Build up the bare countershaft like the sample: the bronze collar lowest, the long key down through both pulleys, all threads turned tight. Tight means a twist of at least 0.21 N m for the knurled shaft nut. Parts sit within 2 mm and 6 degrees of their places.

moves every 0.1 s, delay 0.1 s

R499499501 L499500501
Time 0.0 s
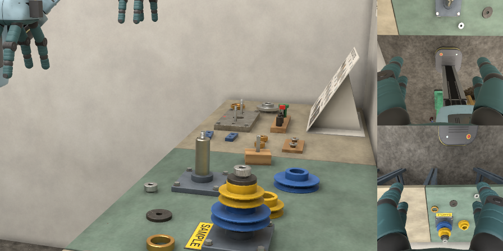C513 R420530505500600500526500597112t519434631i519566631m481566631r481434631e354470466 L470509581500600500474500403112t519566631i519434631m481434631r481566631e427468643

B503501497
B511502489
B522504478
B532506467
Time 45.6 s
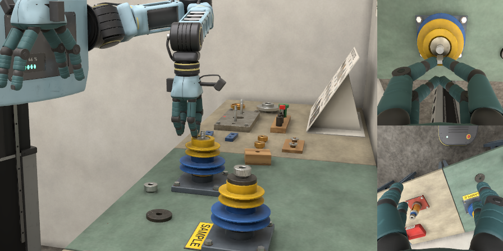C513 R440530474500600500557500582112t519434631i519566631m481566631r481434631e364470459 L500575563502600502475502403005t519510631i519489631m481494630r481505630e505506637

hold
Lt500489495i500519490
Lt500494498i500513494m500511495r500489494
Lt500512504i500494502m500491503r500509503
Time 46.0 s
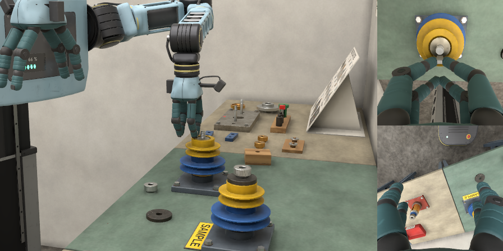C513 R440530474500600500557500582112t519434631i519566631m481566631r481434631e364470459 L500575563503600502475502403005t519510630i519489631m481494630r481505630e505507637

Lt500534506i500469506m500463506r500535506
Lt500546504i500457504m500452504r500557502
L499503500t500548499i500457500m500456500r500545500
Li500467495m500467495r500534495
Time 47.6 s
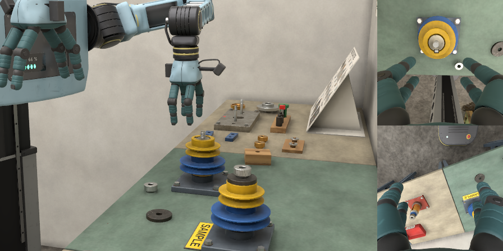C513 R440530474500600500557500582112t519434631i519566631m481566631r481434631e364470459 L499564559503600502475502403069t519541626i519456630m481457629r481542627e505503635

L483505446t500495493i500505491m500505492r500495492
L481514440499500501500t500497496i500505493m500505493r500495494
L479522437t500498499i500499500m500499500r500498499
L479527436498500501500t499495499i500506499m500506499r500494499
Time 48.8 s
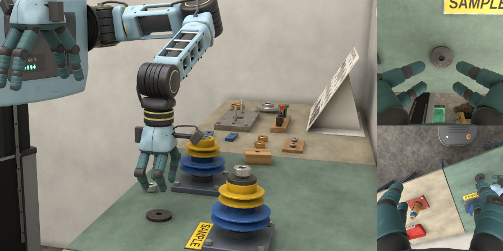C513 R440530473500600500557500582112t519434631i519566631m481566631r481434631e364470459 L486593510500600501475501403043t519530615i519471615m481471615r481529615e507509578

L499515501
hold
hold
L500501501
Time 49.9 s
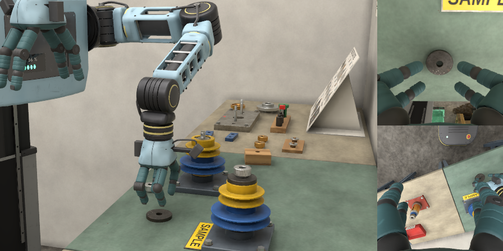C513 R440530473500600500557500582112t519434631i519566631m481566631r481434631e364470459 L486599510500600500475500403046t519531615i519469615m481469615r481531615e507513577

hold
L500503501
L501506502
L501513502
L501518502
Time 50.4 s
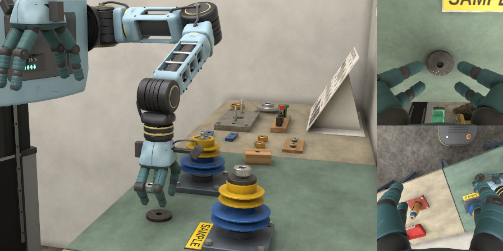C513 R440530473500600500557500582112t519434631i519566631m481566631r481434631e364470459 L486600510500600500475500403046t519531615i519469615m481469615r481531615e507513577

L500520501
L500519501
L500515501
L499512502
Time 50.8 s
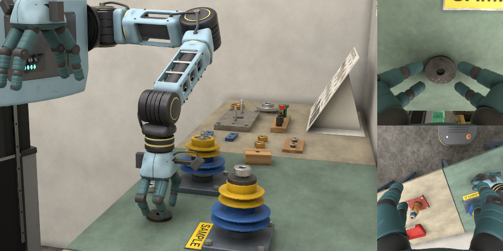C513 R440530473500600500557500582112t519434631i519566631m481566631r481434631e364470459 L487606510500600500475500403046t519531615i519469615m481469615r481531615e507517576

hold
hold
L500501501
hold
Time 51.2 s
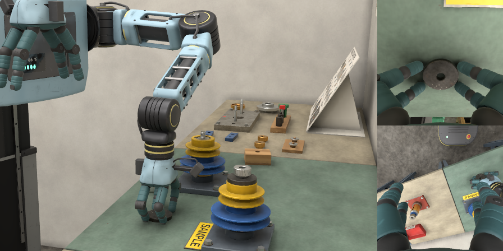C513 R439530473500600500557500582112t519434631i519566631m481566631r481434631e364470459 L487609510500600500475500403046t519531615i519469615m481469615r481531615e506518575

hold
L500503501t500496496i500504496m500504496r500496496
L500504501
Lt500496497
Lt500499500i500501500m500501500r500499500
Lt500497500i500505499m500506499r500495499
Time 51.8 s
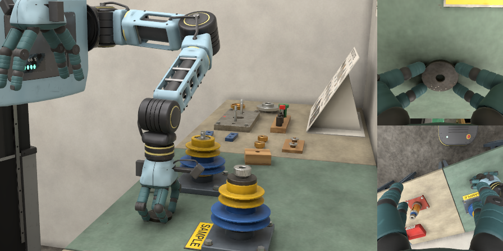C513 R439530473500600500557500582112t519434631i519566631m481566631r481434631e364470459 L487609510500600500475500403039t519527612i519473612m481473612r481528612e506519575

L500500501t500493497i500511496m500511496r500489496
L500495501t500491496i500514494m500514494r500486494
L500488502
L502478507500501500500i500511495m500511495r500488495
L505468513500503500500t500495498i500509496r500490496
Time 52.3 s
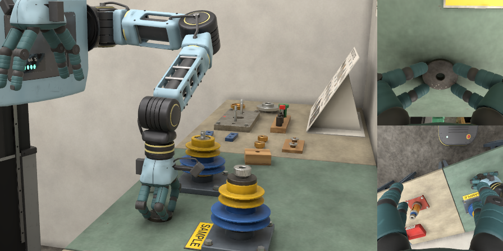C513 R440530473500600500557500582112t519434631i519566631m481566631r481434631e364470459 L487608510500600500475500403032t519524610i519476611m481476611r481524611e506518576

L511459525500509500500i500510496
L516454536500515500500m500510495r500490495
L522452545500521500500t500494498
L524452551500524500500e509472559
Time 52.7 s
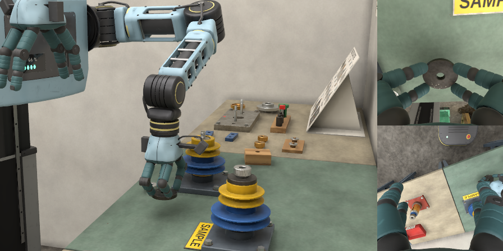C513 R440530473500600500557500582112t519434631i519566631m481566631r481434631e364470459 L490596517500600500467500406032t519524611i519476611m481476611r481524611e510511585

L526453554500526500500
L526454556501526500500
L526457557501526500500
L526460557501526500500
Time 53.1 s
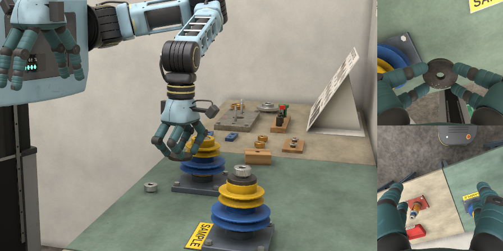C513 R440530473500600500557500582112t519434631i519566631m481566631r481434631e364470459 L498581534500600499442499419032t519524611i519476611m481476611r481524611e512503606

L525467555501523500500
L523476550501518500500
L518490541502512500500
L513502530502507500500
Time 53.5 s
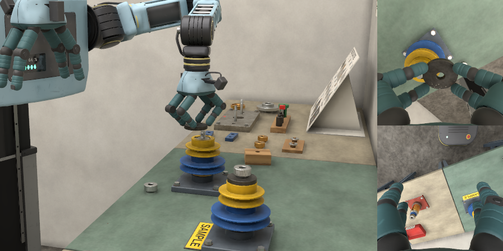C513 R440530474500600500557500582112t519434631i519566631m481566631r481434631e364470459 L506569552500600498422499437032t519524611i519476611m481476611r481524611e507503629

L508509519
L504511510501502500500
L501509504
hold
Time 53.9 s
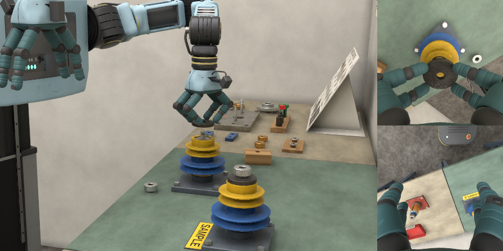C513 R440530474500600500557500582112t519434631i519566631m481566631r481434631e364470459 L510571560500600500419500442032t519524611i519476611m481476611r481524611e505506636

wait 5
L499499500
hold
hold
L498502500
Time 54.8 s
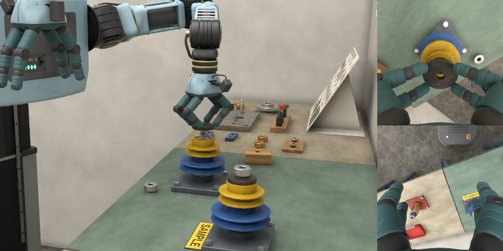C513 R440530474500600500557500582112t519434631i519566631m481566631r481434631e364470459 L510572560500600500418500442032t519524611i519476611m481476611r481524611e505506636

L498505500
L498509500e501499497
L499512500
L499512500
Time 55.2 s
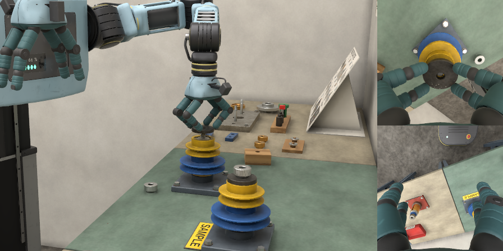C513 R440530474500600500557500582112t519434631i519566631m481566631r481434631e364470459 L510575560500600500418500442032t519524611i519476611m481476611r481524611e505506635

L499510500
L499506500
L499503500
hold
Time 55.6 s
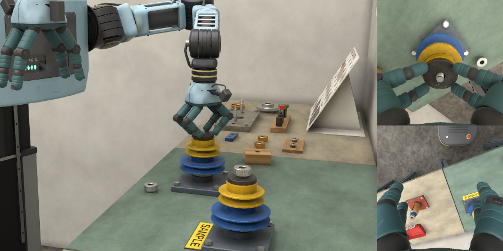C513 R440530474500600500557500582112t519434631i519566631m481566631r481434631e364470459 L510578560500600500418500442032t519524611i519476611m481476611r481524611e506507635

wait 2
Lt500496498i500508496m500507497r500492496
L499498500t500498499i500503499m500503499r500497499
L499494500t500501501i500499501m500499501r500501501
L498489500t500502502i500497503m500498502r500503503
L497479500500503500500t500505505i500494505m500495505r500506505
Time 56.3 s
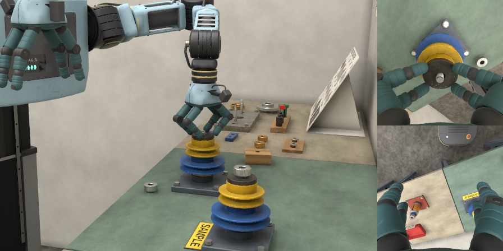C513 R440530474500600500557500582112t519434631i519566631m481566631r481434631e364470459 L510578560500600500418500442032t519524611i519476612m481476611r481524611e506507635

L494472498500507500500t500506504i500494504m500494504r500506504
L486473495500516500500t500505503i500495502m500494503r500505502
L477480492500526500500t500504501i500496501
L467493488500540500500m500497500r500502500e505491485
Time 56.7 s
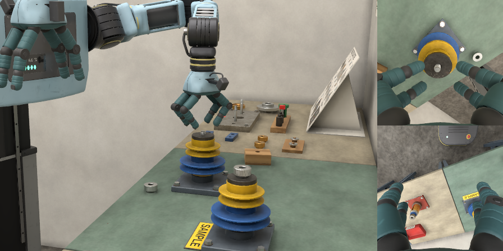C513 R440530474500600500557500582112t519434631i519566631m481566631r481434631e364470459 L508570559500600500414500449044t519530616i519470616m481471616r481530616e505505635

L460504485500550500500i500498500m500498500e507491478
L456515484500557500500r500501500
L456522485500560500500
L459529486500562501500
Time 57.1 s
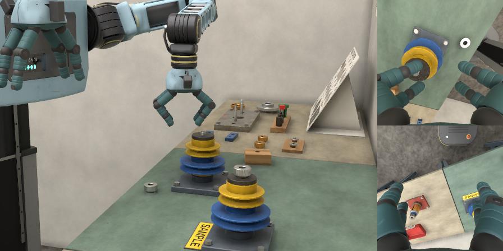C513 R440530474500600500557500582112t519434631i519566631m481566631r481434631e365470459 L496570554501600500400501498049t519532616i519468616m481468616r481532616e507502629

L462534487500562501500e510508465
L468540489500561501500e509511465
L474545492499557501500e507513468
L482546495499544501500e505519474
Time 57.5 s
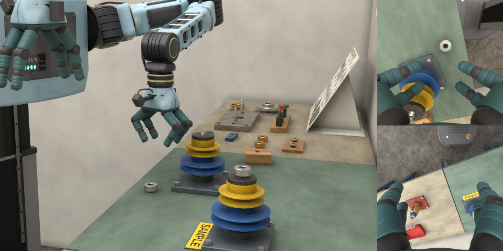C513 R440530474500600500557500582112t519434631i519566631m481566631r481434631e364470459 L484581549500600501423500564049t519533616i519467616m481468616r481532616e511504617

L489543498499529501500e503519479
L494534500499515500500
L497524501
hold
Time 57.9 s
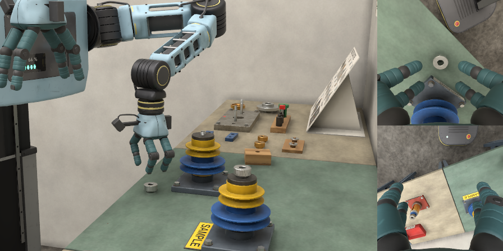C513 R440530473500600500557500582112t519434631i519566631m481566631r481434631e364470459 L479595548500600500456500590049t519533616i519467616m481468616r481532616e513510609

hold
L500501501500500500500
hold
hold
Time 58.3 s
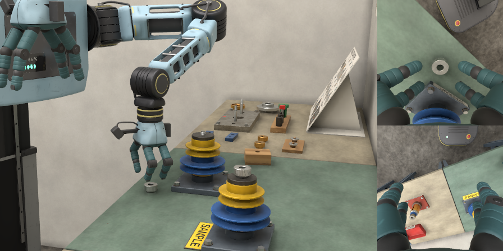C513 R440530473500600500557500582112t519434631i519566631m481566631r481434631e364470459 L479599548500600500457500590049t519533616i519467616m481468616r481532616e513511608

hold
L499503500t500490493i500510493m500510493r500490493
L499507500
L500513501t500491494i500509494m500509494r500491494
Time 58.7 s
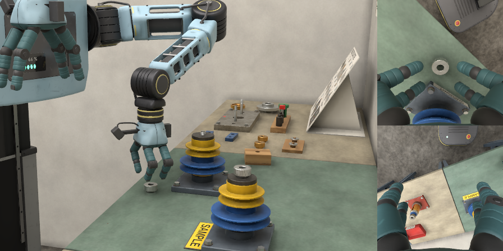C513 R440530473500600500557500582112t519434631i519566631m481566631r481434631e364470459 L479599548500600500457500590040t519527613i519472613m481472613r481528613e513512608

L500518501t500501500i500499500m500499500r500501500
L500521501t500496498i500505497m500505497r500495497
L500520501t500497499i500503499m500503499r500497499
L499516501t500496498i500506497m500506497r500494497
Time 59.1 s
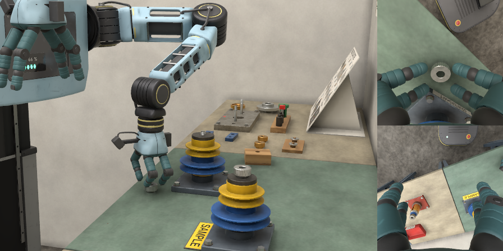C513 R440530473500600500557500582112t519434631i519566631m481566631r481434631e364470459 L479605548500600500457500590029t519522609i519477610m481477609r481522609e513514607

L499511501t500500501i500501500m500501500r500500501
L499506501t500500501r500500501
Li500500501
Lm500500501
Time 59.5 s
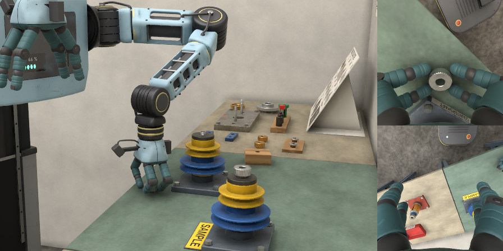C513 R440530473500600500557500582112t519434631i519566631m481566631r481434631e364470459 L479609548500600500457500590025t519521609i519480609m481480609r481520609e513517605

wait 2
Lt500495500i500505500m500505500r500495500
hold
Lt500495500i500505500m500505500r500495500
Lt500495500i500505500m500505500r500495500
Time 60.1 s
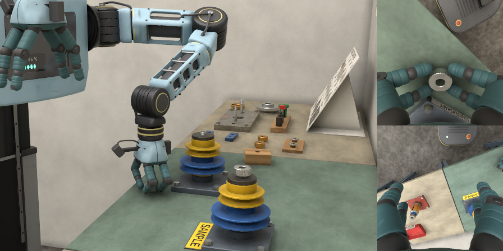C513 R440530473500600500557500582112t519434631i519566631m481566631r481434631e364470459 L479609548500600500457500590018t519517609i519483609m481483609r481517609e513517605

Lt500495500i500505500m500505500r500495500
Lt500495500i500505500m500505500r500495500
Lt500499499i500501499m500501499r500499499
Lt500498497i500503497m500503497r500497497
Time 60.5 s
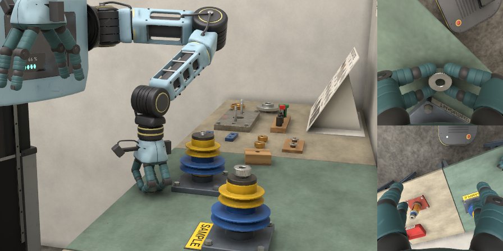C513 R440530473500600500557500582112t519434631i519566631m481566631r481434631e364470459 L479609548500600500457500590008t519512610i519488610m481487610r481513610e513517605

Lt500496496i500506495m500506495r500494495
Lt500495496i500508494m500508494r500492494
L499497501i500507496
L499492501t500497498m500506496r500494496
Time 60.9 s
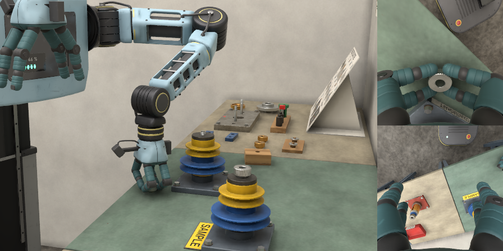C513 R440530473500600500557500582112t519434631i519566631m481566631r481434631e364470459 L479609548500600500457500590005t519511608i519489608m481489608r481511608e513517605

L500482501500496500500i500505497
L500470501500490500500
L501460501500477500500
L501452501500462500500
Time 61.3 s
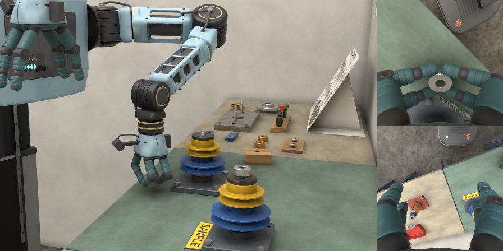C513 R440530473500600500557500582112t519434631i519566631m481566631r481434631e364470459 L479604548500600500453500588005t519510608i519490608m481489608r481511608e513515607

L502451501500448500500e497480515
L502455502501441500500e497481513
L502460502501437500500e497484511
L503463502500436500500e496486510
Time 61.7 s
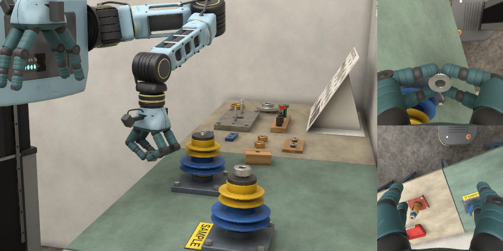C513 R440530474500600500557500582112t519434631i519566631m481566631r481434631e364470459 L480589548500600500416500554005t519510608i519490608m481489608r481511608e512508613

L503464502500436500500e496485510
L504465503500436500500
L505465503500436500500
L506465503500436500500
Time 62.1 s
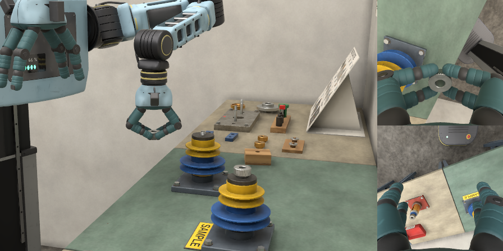C513 R440530473500600500557500582112t519434631i519566631m481566631r481434631e364470459 L481576549500600500401500483005t519510608i519490608m481489608r481511608e511503617

L507466503500436500500
L508466504500436501500e493484511
L509467505500435501500
L510467505500435500500
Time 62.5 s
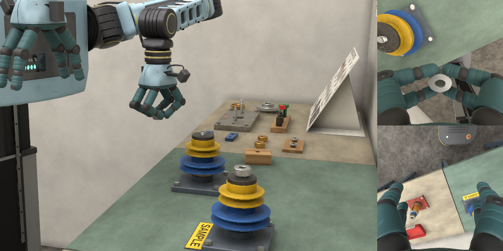C513 R440530473500600500557500582112t519434631i519566631m481566631r481434631e364470459 L484565549500600499439500421005t519510608i519490608m481489608r481511608e509499621

L512468506501436500500
L514468506501436500500
L517470507500436500500e492489513
L519472508500436500500e492490514
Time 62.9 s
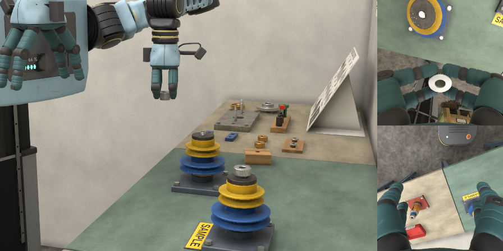C513 R440530474500600500557500582112t519434631i519566631m481566631r481434631e364470459 L488554551500600500509500400005t519510608i519490608m481489608r481511608e507495625

L521475510500436500500e492492514
L524478511500436500500e493495513
L526484511500436500500e494498513
L528492512500436500500e495501512
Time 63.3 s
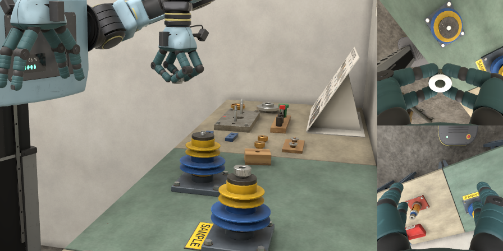C513 R440530474500600500557500582112t519434631i519566631m481566631r481434631e364470459 L495545554500600499574500433005t519510608i519490608m481489608r481511608e504493631

L527503511500436500500e497504511
L524514510500436500500e498506509
L519523508500436500500
L514530506500436500500
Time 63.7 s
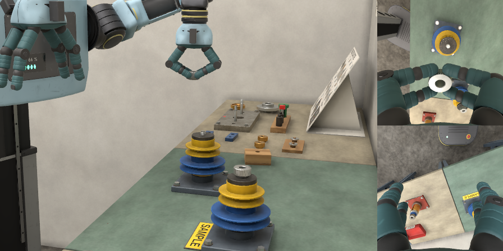C513 R440530474500600500557500582112t519434631i519566631m481566631r481434631e364470459 L504545558500600499600500501005t519510608i519490608m481489608r481511608e502494635

L510536505500436500500
L507543504500437500500
L504547503500445500500e504509498
L502548502500459500500
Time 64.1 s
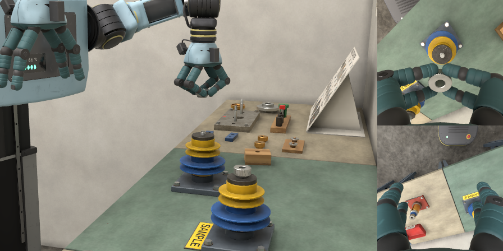C513 R440530474500600500557500582112t519434631i519566631m481566631r481434631e364470459 L509557560500600500573500568005t519510608i519490608m481489608r481511608e503498636

L501541502500474500500
L500531502
L499519501
hold
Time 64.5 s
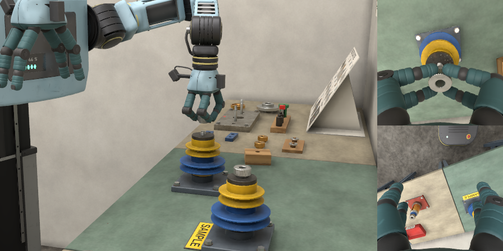C513 R440530474500600500557500582112t519434631i519566631m481566631r481434631e364470459 L510572560499600500542500591005t519510608i519490608m481489608r481511608e504500635

hold
hold
hold
L499501500500495499500
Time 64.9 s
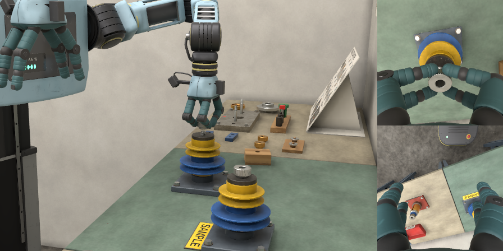C513 R440530474500600500557500582112t519434631i519566631m481566631r481434631e364470459 L510574560500600500541500591005t519510608i519490608m481489608r481511608e505501635

L499503500500491499500
L499505500500487500500t500498499i500506495
L499505500499487500500
L499504500499490500500
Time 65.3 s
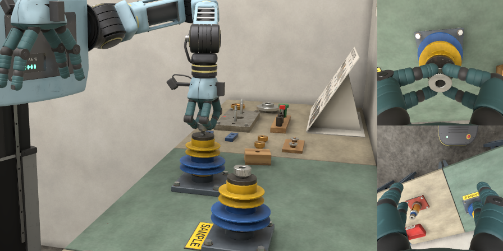C513 R440530474500600500557500582112t519434631i519566631m481566631r481434631e364470459 L510575560500600500532500595005t519511608i519490607m481489608r481511608e505501634

L498504501500497500500
L499502500500510500500
L499501500500524500500
L499501500500543500500
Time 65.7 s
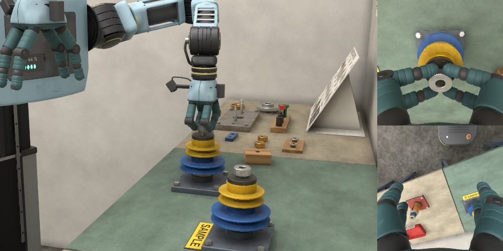C513 R440530474500600500557500582112t519434631i519566631m481566631r481434631e364470459 L510576560500600500532500595005t519511608i519490607m481490607r481511607e505502634

L499501500500559500500
L499501500500570500500
L499501500500574500500t500497499i500505497m500504498e501502498
L500501500500575500500
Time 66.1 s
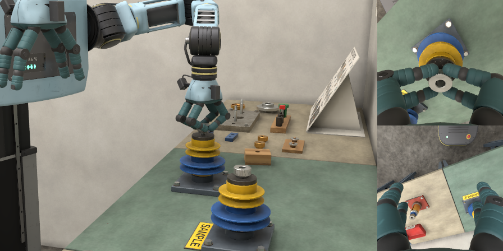C513 R440530474500600500557500582112t519434631i519566631m481566631r481434631e365470459 L509576560500600499583501555005t519511608i519490607m481490607r481511607e505503635

L500501500500576500500
L500501500500576499500e500500499
L499501500500576499500
L499501500500576499500
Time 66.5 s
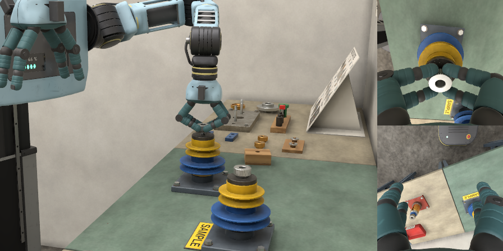C513 R440530474500600500557500582112t519434631i519566631m481566631r481434631e365470459 L510576560499600499596500472005t519510608i519490607m481490607r481511607e505504635

L499501500501576500500
L499501500501576500500e501498498
L499501499500576500500
L499501499500576500500
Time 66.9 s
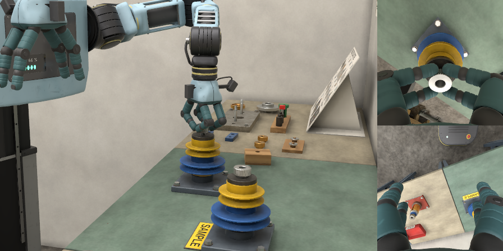C513 R440530474500600500557500582112t519434631i519566631m481566631r481434631e365470459 L510576560499600500541501409005t519510608i519490607m481490607r481511607e505504634

L499501499500576500500
L499501500500576500500e501501498
L499501500500576500500
L499501500500576500500
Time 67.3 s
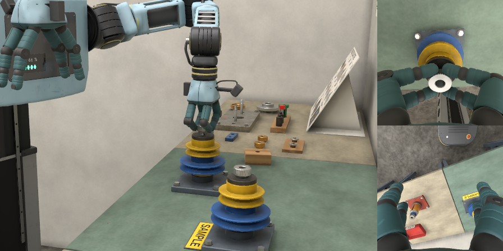C513 R440530474500600500557500582112t519434631i519566631m481566631r481434631e365470459 L510577560500600500457500410005t519510608i519490607m481490607r481510607e505504634

L499501500500576500500
L499501500500576500500e500499499
L499501499500576500500
L499501499500576499500
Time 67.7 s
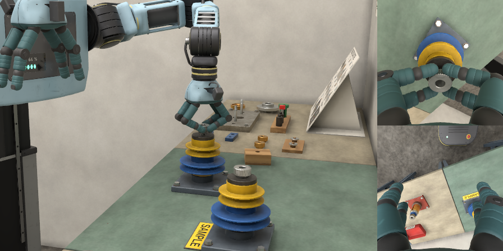C513 R440530474500600500557500582112t519434631i519566631m481566631r481434631e365470459 L510577560500600500403500475005t519510608i519490607m481490607r481510607e505505635

L499501500500576500500
L499501500500576500500e500500499
L499501500501576500500
L499501500500576499500
